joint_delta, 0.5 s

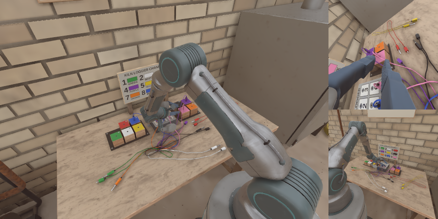R joints -9 53 100 -79 61 27, 632 -119 129, 21 -84 -50, -63 28 -73, 22. Torso joints 283. Base. Camera 45 324 760, 66 -40 -64, -54 -84 -3

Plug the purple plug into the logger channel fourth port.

R517522566354519309500
